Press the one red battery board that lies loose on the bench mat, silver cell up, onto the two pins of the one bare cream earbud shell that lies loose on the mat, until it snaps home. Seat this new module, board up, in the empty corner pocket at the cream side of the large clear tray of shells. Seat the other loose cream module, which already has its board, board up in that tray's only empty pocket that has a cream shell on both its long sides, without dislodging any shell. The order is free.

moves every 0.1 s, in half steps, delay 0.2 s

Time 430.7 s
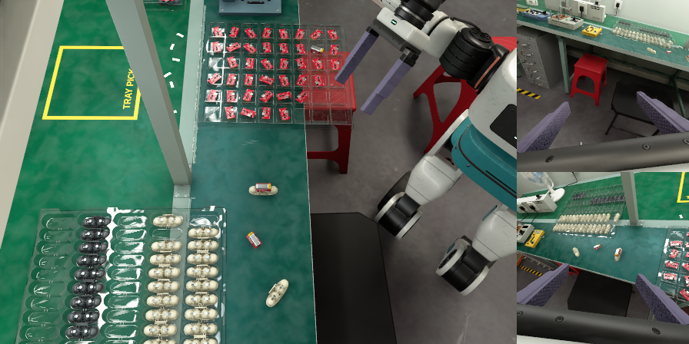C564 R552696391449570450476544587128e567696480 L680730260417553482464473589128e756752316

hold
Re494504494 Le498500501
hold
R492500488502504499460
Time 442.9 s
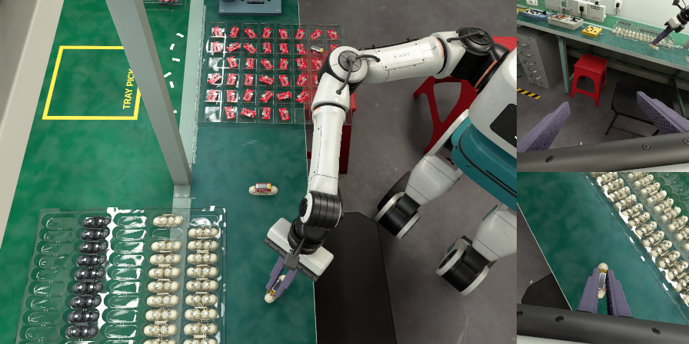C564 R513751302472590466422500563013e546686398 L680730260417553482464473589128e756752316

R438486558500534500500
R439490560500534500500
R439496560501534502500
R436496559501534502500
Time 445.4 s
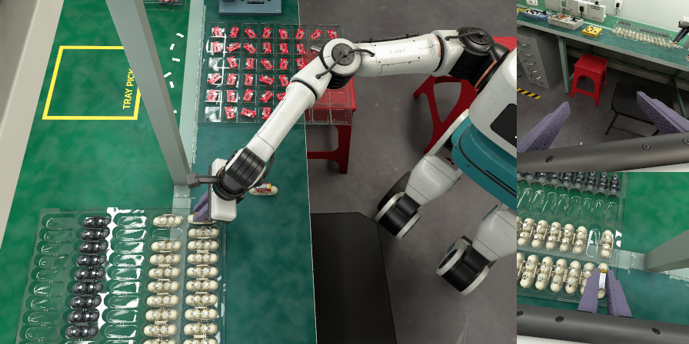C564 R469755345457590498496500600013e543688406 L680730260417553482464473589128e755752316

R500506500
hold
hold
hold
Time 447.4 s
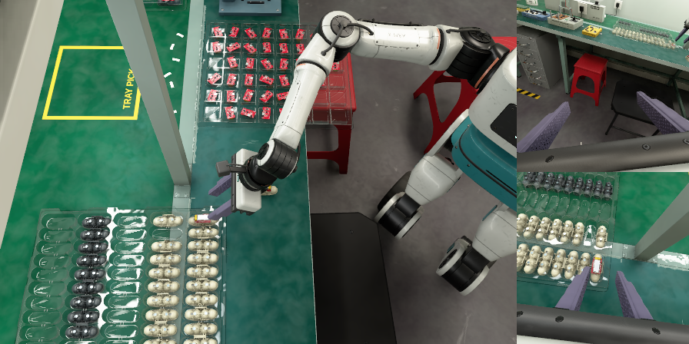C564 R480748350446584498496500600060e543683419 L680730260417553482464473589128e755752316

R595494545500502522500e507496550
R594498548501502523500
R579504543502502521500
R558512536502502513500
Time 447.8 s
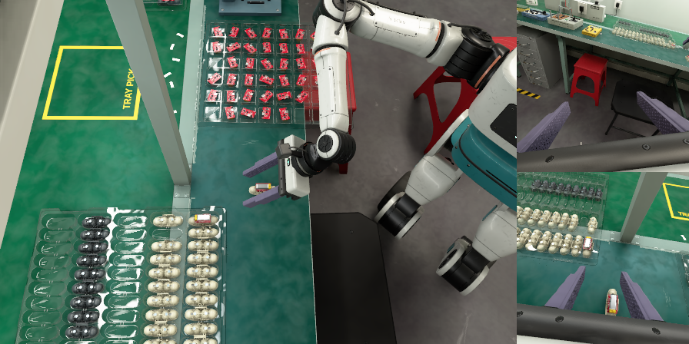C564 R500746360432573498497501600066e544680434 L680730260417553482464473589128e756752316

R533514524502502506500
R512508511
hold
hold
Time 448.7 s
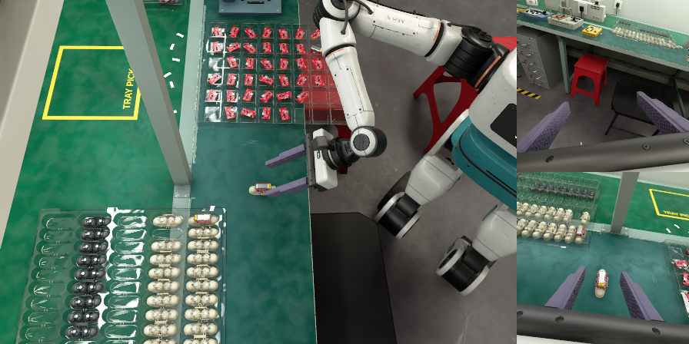C564 R509749366427568499498500600066e544683438 L680730260417553482464473589128e755752316

R496528501499500496500
R497522499
R500512500
hold
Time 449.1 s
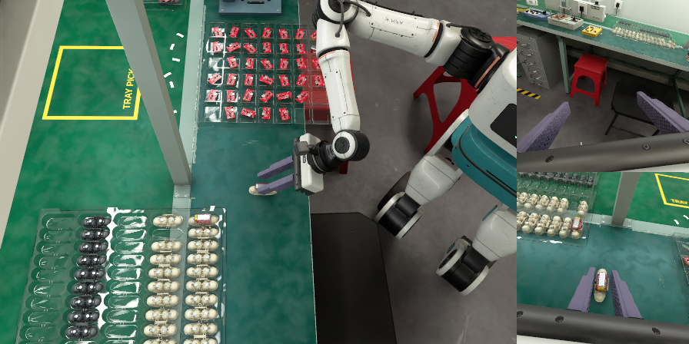C564 R506755366432573500499500600029e544685438 L680730260417553482464473589128e756752316

hold
R500500500500500500471
hold
hold
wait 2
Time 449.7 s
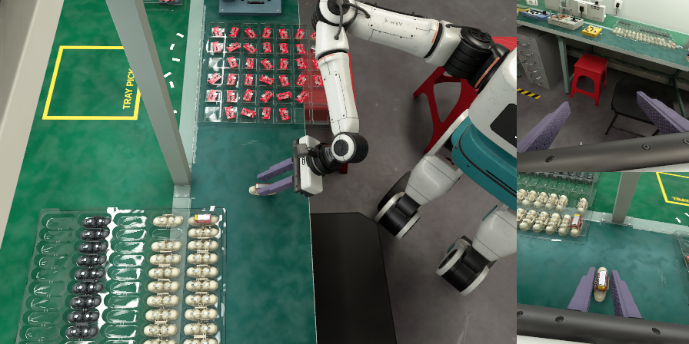C564 R505758367432573500499500600029e544686438 L680730260417553482464473589128e755752316

hold
hold
hold
R499486498e502488499
R495462496
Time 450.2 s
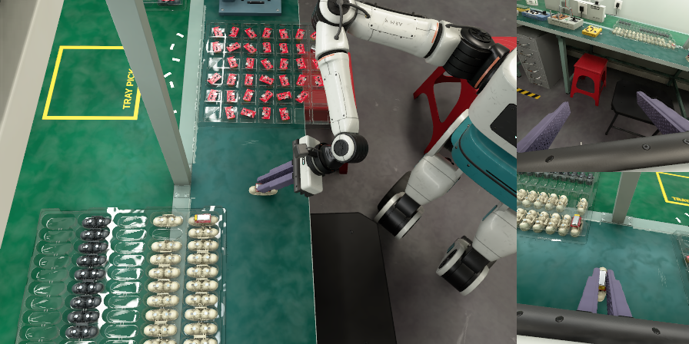C564 R505758366432573500499500600013e544686438 L680730260417553482464473589128e755752316

R474448486
R440450470500498500500
R416460457
R408472451e495486453
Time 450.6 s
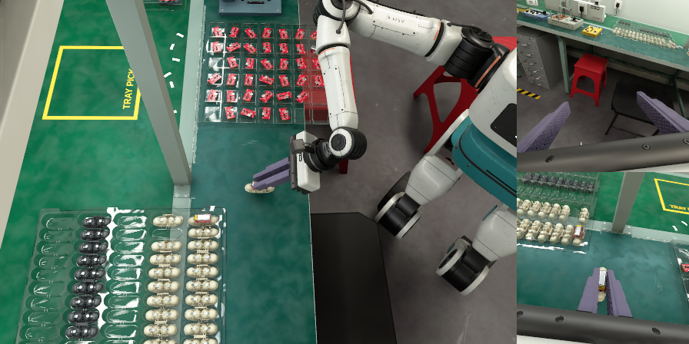C564 R503751365432573500499500600013e544683438 L680730260417553482464473589128e755752316

R404484449498498501500e496490443
R402492450
R400498451
R401502448
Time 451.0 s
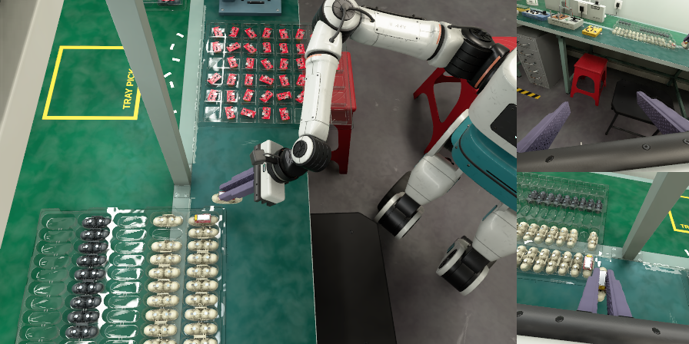C564 R484744355432573499498500600013e543680428 L680730260417553482464473589128e755752316

R408506451499496503500
R417510459
R425512463
R437520467
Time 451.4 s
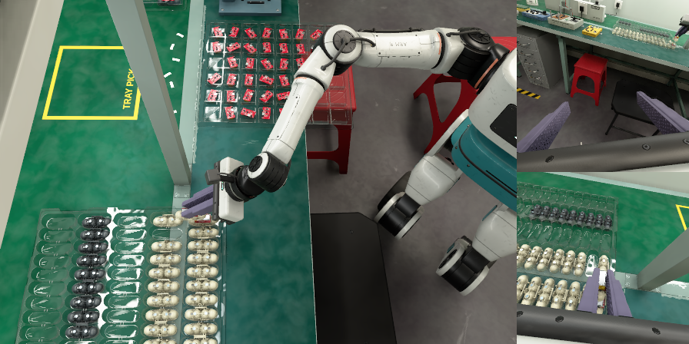C564 R461745343432574498497500600013e543684411 L680730260417553482464473589128e756752316

R451528473
R470524484
hold
hold
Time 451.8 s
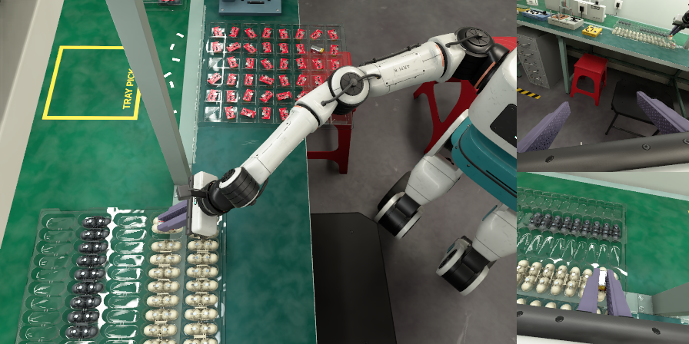C564 R448749336432573498497500600013e547693392 L680730260417553482464473589128e756752316

R498502501
hold
hold
R502506499499498498500
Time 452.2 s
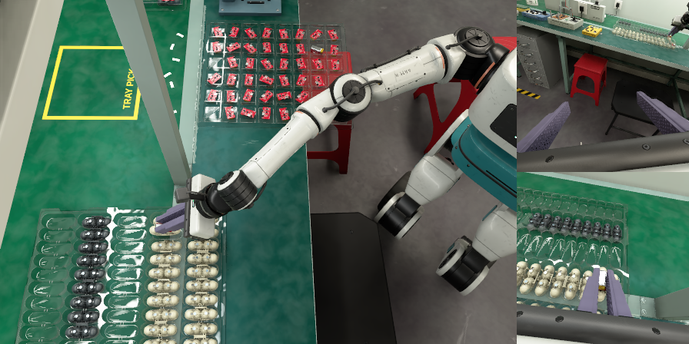C564 R448750336432573498496500600013e549695389 L680730260417553482464473589128e756752316

R502514499
R500522500
R500526500
R500522500
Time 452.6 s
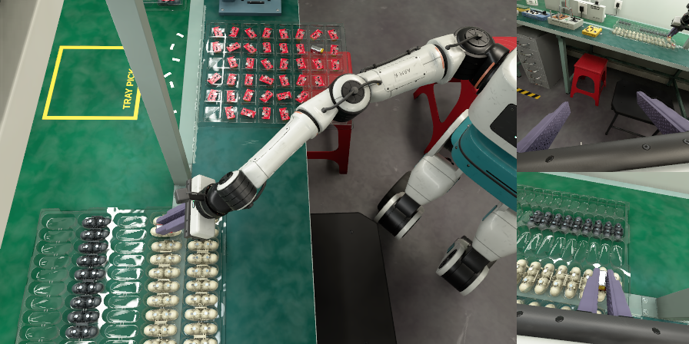C564 R448752336432573497495501600013e549696389 L680730260417553482464473589128e756752316

R500516500
R500510500
R500508500
hold
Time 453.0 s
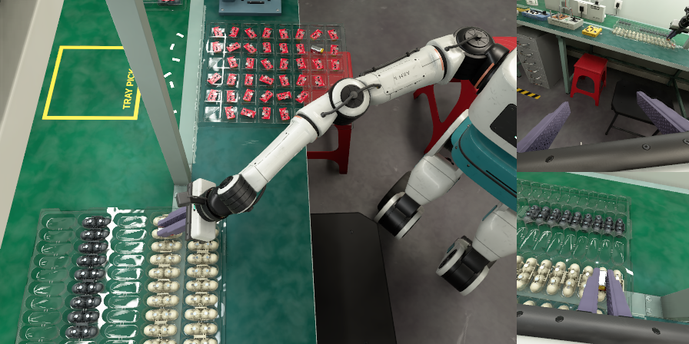C564 R448756336432573497495501600013e549698389 L680730260417553482464473589128e756752316

hold
hold
R500500500500500500510
R500500500500500500509
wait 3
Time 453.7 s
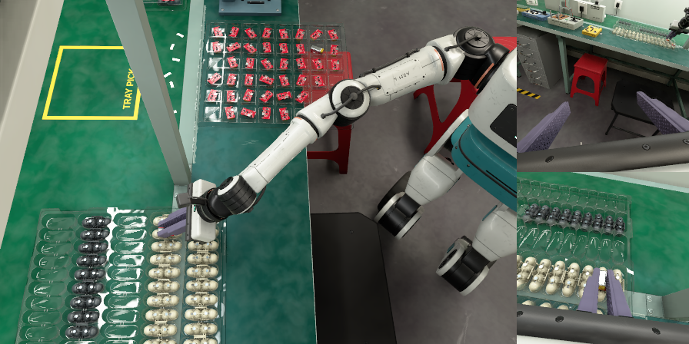C564 R448757336432573497496501600013e549699388 L680730260417553482464473589128e756752316

hold
R500494500
R500482500
R504462502500500500540
R512446507500500500540
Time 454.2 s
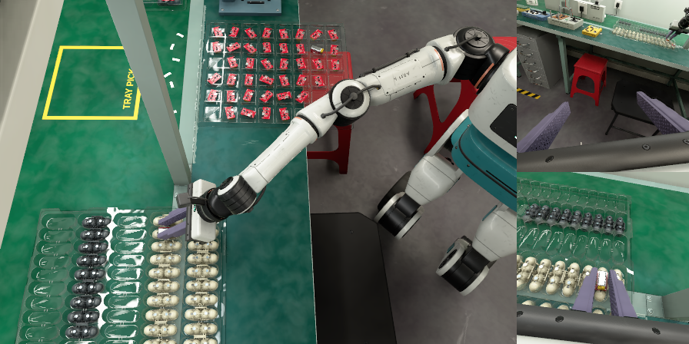C564 R448757336432573497495501600022e549698389 L680730260417553482464473589128e756752316

R523436513500500500540
R540436521500500500540
R545444525502500499529
R540458521e494460549
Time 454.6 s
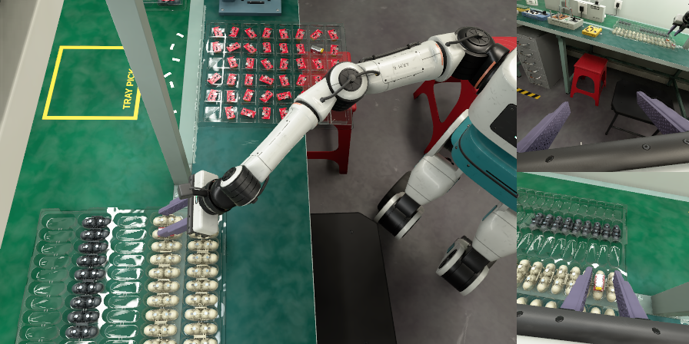C564 R450746337432573497495501600051e546691396 L680730260417553482464473589128e756752316

R527476511e500472529
R511492505
hold
R500500500500500500500
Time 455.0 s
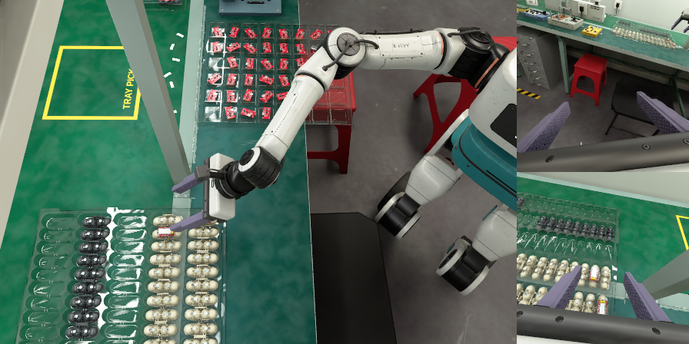C564 R459736342432573497495500600080e544681408 L680730260417553482464473589128e755752316

hold
hold
hold
hold
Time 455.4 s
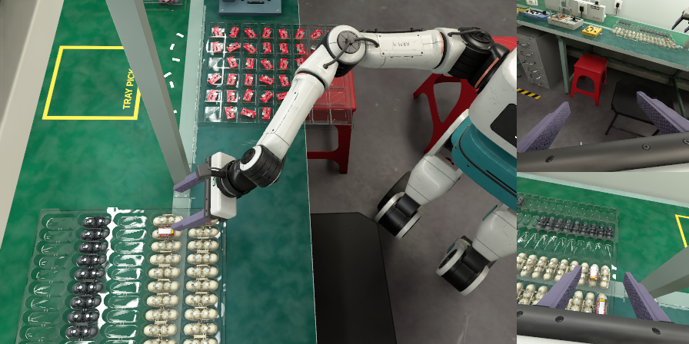C564 R459736342432573497495500600080e544681408 L680730260417553482464473589128e755752316

hold
hold
hold
hold
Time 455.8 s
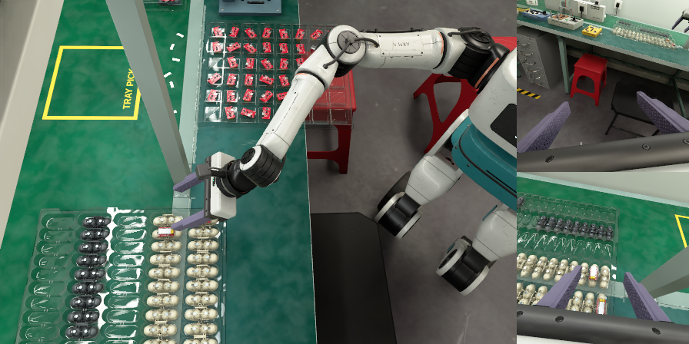C564 R459736342432573497495500600080e544681408 L680730260417553482464473589128e755752316

hold
hold
hold
hold
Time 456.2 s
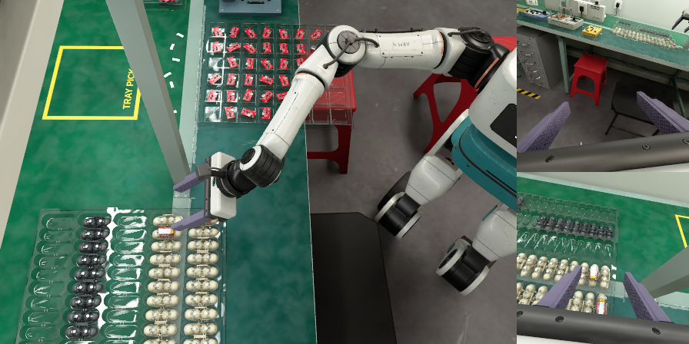C564 R459736342432573497495500600080e544681408 L680730260417553482464473589128e755752316

done
